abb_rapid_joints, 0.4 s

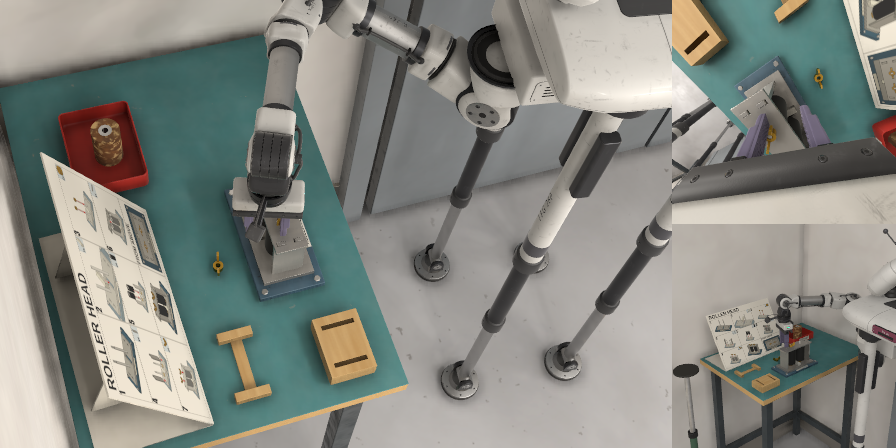R joints 32 110 -80 105 -68 94 -5, 666 188 142, -1 -1 -100, 98 -17 -1, 45. Torso joints 569. Camera 848 1025 1701, -17 -46 -87, -98 18 9
MoveAbsJ [31.9,109.8,-80.3,104.6,-68.0,94.4,-4.8], vmax, fine, tool0;
g_MoveTo 44.8;
Set_torso [569.3];

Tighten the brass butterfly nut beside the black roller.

MoveAbsJ [35.2,108.7,-79.6,104.3,-69.4,95.4,-12.7], vmax, fine, tool0;
g_MoveTo 44.4;
